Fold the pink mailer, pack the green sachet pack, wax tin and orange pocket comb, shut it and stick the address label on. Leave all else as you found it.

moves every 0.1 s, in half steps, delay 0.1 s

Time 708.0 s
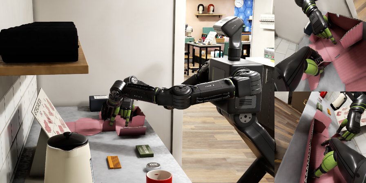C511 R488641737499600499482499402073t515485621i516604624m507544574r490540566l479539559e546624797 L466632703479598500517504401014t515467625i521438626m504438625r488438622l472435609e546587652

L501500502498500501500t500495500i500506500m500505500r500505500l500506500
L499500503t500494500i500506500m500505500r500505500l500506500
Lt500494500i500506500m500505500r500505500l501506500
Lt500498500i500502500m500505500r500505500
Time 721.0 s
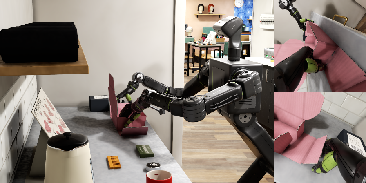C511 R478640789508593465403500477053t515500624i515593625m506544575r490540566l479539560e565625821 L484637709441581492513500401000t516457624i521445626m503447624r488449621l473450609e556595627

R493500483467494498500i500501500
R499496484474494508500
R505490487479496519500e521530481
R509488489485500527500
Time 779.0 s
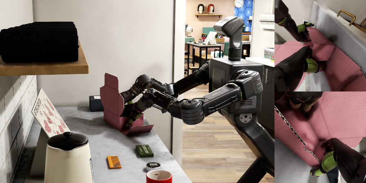C511 R476634760478587544411500454064t518491622i515597625m506543574r490541566l479539560e547615810 L485638712444581482530500405000t515457624i520444626m503447624r488452621l473451609e555599632

Ri498500500
hold
Rt500501500
hold
Rr500500501
R499526503502502492500
hold
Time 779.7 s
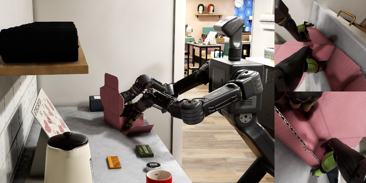C511 R476634760477587544411500454063t518492622i515596626m506543574r490540566l478539560e547615810 L485638712444581482530500405000t515457624i520444626m503447624r488452621l473451609e555599632

hold
Ri499501500
hold
hold
hold
Ri499502499 Lt499469483m501505498
hold
Ri499503499
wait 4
Ri499500500
hold
Rr500501500
Ri500499500
hold
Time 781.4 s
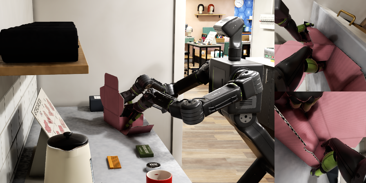C511 R476634760477587545411500454064t518492622i515598626m506543574r490540566l478539560e547615810 L485638712444581482530500405000t515457624i520444626m503447625r488451621l473451609e555599632

Rt501500500
Rr499500501
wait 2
R501524504i500499500
Ri500498500
hold
Ri499498501
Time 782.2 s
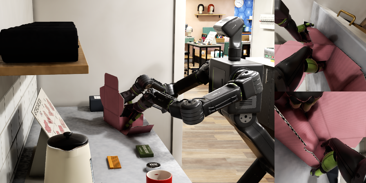C511 R476634760478587545411500454064t518492622i516597625m506543574r490540566l478539560e547615810 L485638712444581482530500405000t515457624i520444626m503447625r488451621l473451609e555599632

Ri499497501r499500501
Lm501506497
hold
hold
hold
Ri499498500
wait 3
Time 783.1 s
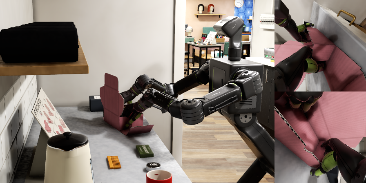C511 R476634760478587544411500454063t518492622i516596626m506543574r490540566l478539560e547615810 L485638712444581482530500405000t515457624i520444626m504447625r488451621l473451609e555599632

hold
Rr500501501
hold
R501522504i498498500
R499514506499502491500
R500508507496502491500
R498508508i499497501
R497508509
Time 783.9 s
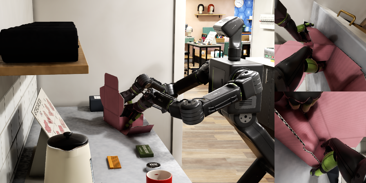C511 R476634760479588543411502454063t519492622i515596626m506543574r490540566l478539560e547615810 L485638712444581483530500405000t515457624i520444626m504447625r488452621l473451609e555599632

Rt497497501 Lt500470484
R500510510r500500501
R500514510t497498500i500499500
R498518508t498500500
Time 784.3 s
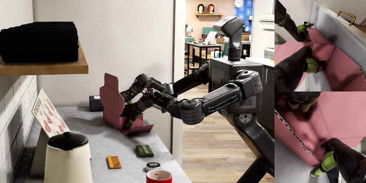C511 R476633760479588543411502454067t516487623i515595626m506543574r490540567l478539560e547615810 L485638712444581483530500404000t515457624i520444626m504447625r488451621l473451609e555599632

R498522508i500500499
R500526510t499501500
R500528510i499501500
R500532510
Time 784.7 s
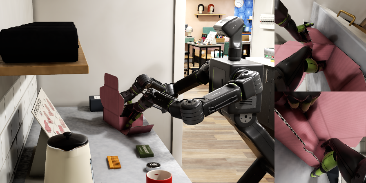C511 R476634760478587543411500454067t514487622i516595626m506543574r490540567l478539560e547615811 L485638712444581483530500404000t515457624i520444626m504447625r488451621l473451609e555599632

Rt500501500i499500500
Rt500502501r499500500
Rt501502501i499501500
Rt501503501
Rr499500499
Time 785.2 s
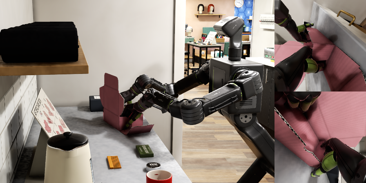C511 R476634760477587543411500454066t514488623i516595626m506543574r490540567l478539560e547616811 L485638712444581483530500404000t515457624i520444626m504447625r488451621l473451609e555599632

Rt502503500i499501499
Ri499502499
Rt501502500i499503499 Li499523489m501507496r502510494
Rt500502501i498503499r500499499
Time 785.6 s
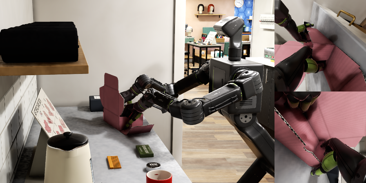C511 R476634760477587543411499454063t516492623i516596626m506543574r490541566l478539560e547616811 L485638712444581483530500404000t515457624i521444626m504447624r489451621l473451609e555599632

hold
R501534509 Li498522490r500509494
R500538510t500501500
R500542510498502489500i499501500
R501546509i499500500 Li497520491
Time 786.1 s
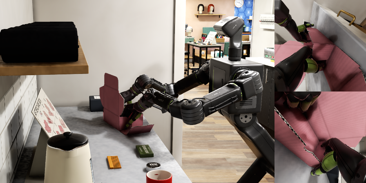C511 R475634760477587543411499454065t515491623i515597626m506543574r490540566l478539560e547616811 L485638711444581482530500405000t516458624i523445626m504447624r488451621l473450609e555599632

R502546511498502487500r499500499
Lt501469484i498521490
Li502523489
Ri500499500
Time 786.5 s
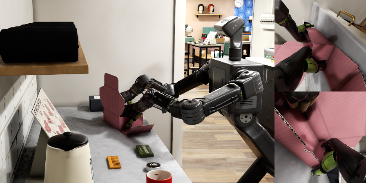C511 R475634760476588541411498454064t515492623i515597626m506543574r490540566l478539560e548616811 L485638712444581482530500405000t514457624i519445626m504447624r488450621l473450609e555599632

Li499521490
hold
Ri500498501r499499500
hold
hold
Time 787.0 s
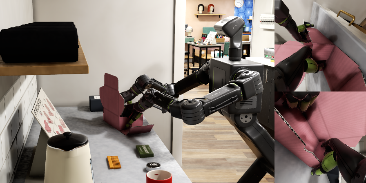C511 R475634760476588542411498454063t515492623i515597626m506543574r490540566l478539560e548616811 L485638712444581482530500405000t515457624i520445626m504447624r488450621l473450609e555599632

hold
Rt501500500i500499500
hold
Ri500501500r498500499
hold
Ri499501499
Rt500501500i499502499r499500499
hold
Ri499502499
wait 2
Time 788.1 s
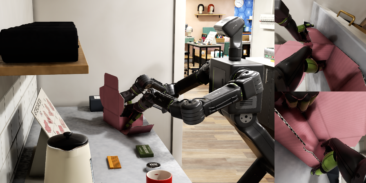C511 R475634760476588541411498454063t516492623i516598625m506543574r489540566l478539560e548616811 L485638712444581482530500405000t515457624i520445626m504447624r488450621l473450609e555599632

Ri499500500
Rt499500500i499499501r500500499
Ri499498501
hold
Rr500499500
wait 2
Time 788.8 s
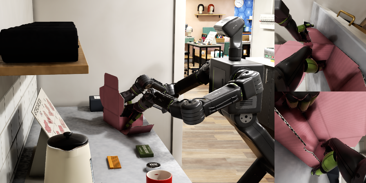C511 R475634760476588542411498454063t515492623i515597626m506543574r491540566l478539560e548616811 L485638712444581482530500405000t515457624i520445626m504447624r488450621l473450609e555599632

Ri500500499r499500500
Lt502469483
Rt501500500i500501500
Ri500503500
Rt502499500i500506499r499500499
R502538511i500506498
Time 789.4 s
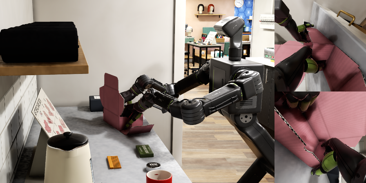C511 R475634760476588542411498454064t516492623i515599625m506543574r490540566l478539560e548616811 L485638712444581482530500405000t515457624i520445626m504447624r488450621l473450609e555599632

R501530509i500505499
R501524509t501500499
R503516508498502487500t501500500 L497506499
R503508508497502488500t501500500
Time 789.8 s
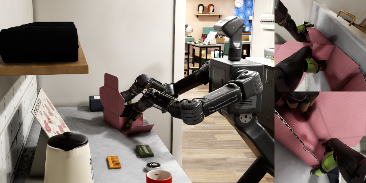C511 R476634760479588542411501454068t518491623i515606624m506543574r490540566l478539560e547615811 L485638712444581483530500405000t515457624i520444626m504447624r488451620l473450609e555599632

R502502506496502491500t501499501
R502494503492502491500t499499500
R503488501486502490500t497498500
R505482497483502490500t497498500
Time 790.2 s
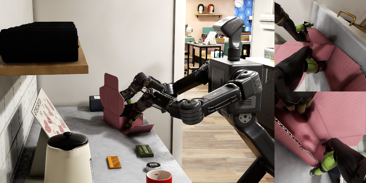C511 R476632760484592537411503455070t517490623i516606624m506543574r489540566l478539560e546615811 L485638712444581482530500405000t515457624i520444626m504447624r488451620l473450609e555599632

R504480495483502490500
R504486495488500493500
Rr501500500
hold
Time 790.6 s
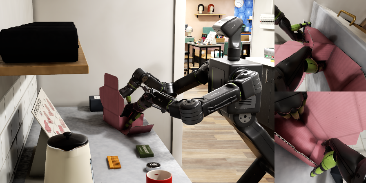C511 R477630759489595529411504454072t515488623i516606624m506543574r490540566l478539560e546614811 L485638712444581482530500405000t515457624i520444626m504447624r488451620l473450609e555599632

hold
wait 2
R501500502
Ri499500500
hold
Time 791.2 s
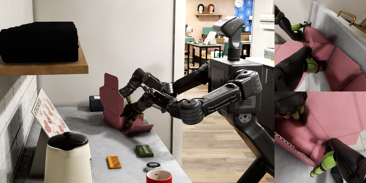C511 R477630760489595529411504454072t515488623i516606624m506543574r490540566l478539560e546614811 L485638712444581482530500405000t515457624i520444626m504447624r488451620l473450609e555599632

R502500499
Ri498499500
hold
R498500501504500502500
R498502504507500503500 L501506494
R496502505507500503500i499499500 L503506493t502470484i499523489m500508496r501507496
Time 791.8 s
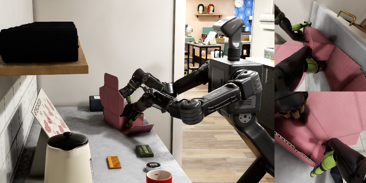C511 R476630760488594531411504454072t515488623i515606624m506543574r490540566l478539560e546614811 L485638712444581483530500405000t515457624i520444626m504447624r488451620l473450609e555599632

R493502505507500503500
R493502505508500504500 L503506493
R496502505506500505500 Li497521490m501506497r502508495
R498502504504500502500i499498500
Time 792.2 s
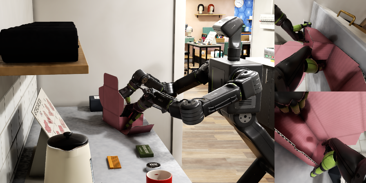C511 R475631761485592536412503453072t515487623i515606623m506543574r490540566l478539560e546614811 L485638712444581483530500405000t516457624i523445626m504447624r487451620l473450609e555599631

Ri499496501
Ri499495501 Lt501468484i495519492m500507497r501508496
Ri499493502 L501508497
Ri498493502 Li493517492m500506497
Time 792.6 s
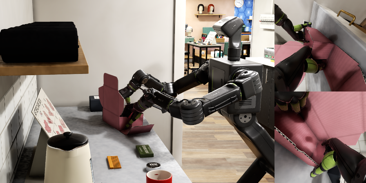C511 R475631761485592536412504453072t515487623i516604624m506543574r490540566l478539560e546614811 L485638711444581482530500405000t517459624i528447626m504448624r488450620l473450609e555599631

Ri498493502 Lt501465482i491514494m501504498
Rt500502501i498493502 Li494517492r502509495l501501499
Lt503469483i499522489m501507496r503510494l502501499
Ri498493501
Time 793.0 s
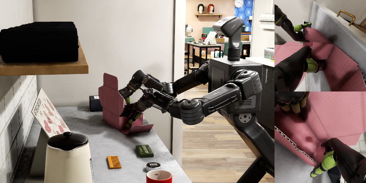C511 R475631761485592536412504453070t515487623i516600625m506543574r490540566l478539560e546614811 L485638712444581483529500404000t515456624i518444626m504446625r487450621l473450609e555599632

Lt502470484i501524489m501508496r501509495
Rt501503501 Li498522490r500506496
hold
Lm501508496r501508496
Lr500507496l499500500
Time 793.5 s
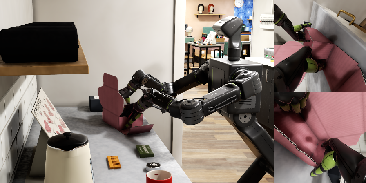C511 R475631761485592536412504453067t515489623i516598626m506543574r490540566l478539560e546614811 L485638712444581482530500404000t516457624i521444626m504447624r489449620l474450609e555599632

hold
Rt501501500
Rt501500500 Lr502508496l501501500
Ri499496501
Ri499495501
hold
Lm501509495r501507496
hold
Ri498497501
Ri498497500
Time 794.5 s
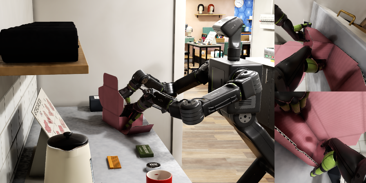C511 R475631761485592536412504453067t515488623i516597626m506543574r490540566l478539560e546614811 L485638712444581483530500404000t516457624i521444626m505447624r489449620l473450609e555599631

Lm500510495r500506497
Rt500500499i498499499
Ri498503498
Rt499500500i498506498 Lm500509495r501507496
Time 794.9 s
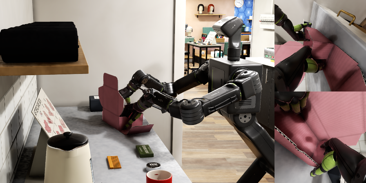C511 R475631761485592536412504453065t516489623i516593627m506543574r490540566l478539560e546614811 L485638712444581483530500404000t516457624i521444626m504447624r488449620l473450609e555599631

R501504504t499499500i497509497
R502510506i498511496
R502512506i497510496
R501510504i498509496
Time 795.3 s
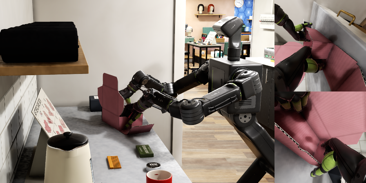C511 R475633761485592536412504453069t515488623i515600625m506543574r490540566l478539560e547614811 L485638712444581483530500404000t516457624i521444626m503447624r488449620l473450609e555599631

R499510503503502501500i498508496
R498514504i498509496
R501516504i497509496r499500501
R501518504i497509496
